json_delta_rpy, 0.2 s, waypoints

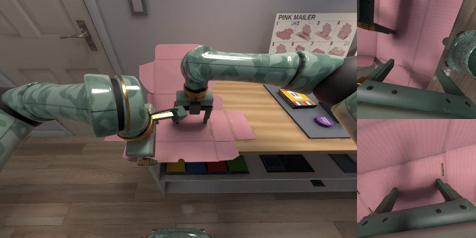R 515 -50 865, 1 0 -100, 1 -100 0, 96. L 404 71 901, 31 -6 -95, -95 -4 -31, 110. Base. Head 0 49. Camera 219 0 1207, 66 0 -75, 0 -100 0

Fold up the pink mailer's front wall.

{"right": {"position": {"x": 0.2, "y": -0.8, "z": -5.3}, "rotation": {"roll": 0.4, "pitch": 0.0, "yaw": 0.0}}, "left": {"position": {"x": -2.2, "y": -1.9, "z": -1.7}, "rotation": {"roll": 0.4, "pitch": -0.1, "yaw": -0.5}}, "base": {"forward": 0.0, "left": 0.1, "turn_left": 0.0}}
